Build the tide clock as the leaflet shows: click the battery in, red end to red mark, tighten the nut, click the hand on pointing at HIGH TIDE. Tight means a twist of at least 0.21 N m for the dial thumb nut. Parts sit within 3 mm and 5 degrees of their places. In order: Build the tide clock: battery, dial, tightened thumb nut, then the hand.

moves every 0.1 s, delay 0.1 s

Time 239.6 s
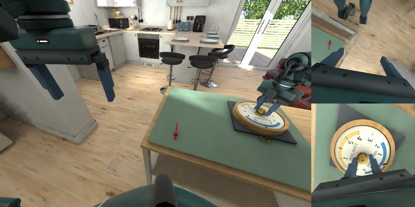C540 R619585343500600501548501412035e628537268 L462538302500600499400500505110e396517294

R500500501500449500500
R500500500500448500500
R500500500500449500500
R500500500500449500500
R500500500500449500500
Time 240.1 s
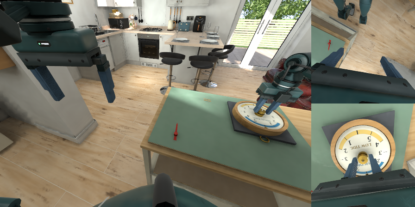C540 R619586343500600500600501491035e628537269 L462539302500600499400500505110e395517294

R499500500500449500500
R500500500500448500500e500498499
R500500500500448500500
R500500500500449500500
R500500500500449500500
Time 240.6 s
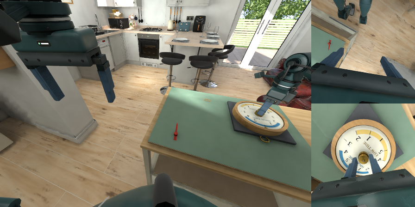C540 R619586343500600500564500577035e628537269 L462538302500600499400500505110e395517294

R500500500500449500500
R500500500500448500500
R500500500500448500500
R500500500500449500500e500498499
R500500500500449500500
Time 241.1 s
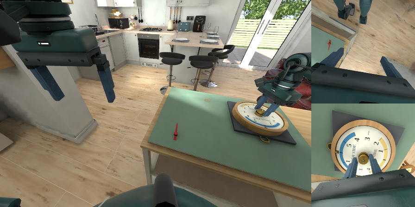C540 R619586343500600501472499596035e628537268 L462538302500600499400500505110e395517294

R500500501500448500500
R500500501500448500500
R500500500500451500500
R500500500500461500500
R500500500500473500500
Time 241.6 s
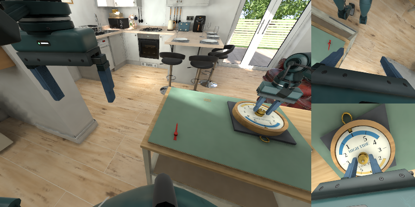C540 R619585343499600501407499537035e628538269 L462538302500600499400500505110e395517294

R499500500500486500500
hold
R500500500
R501500500500500500465
hold
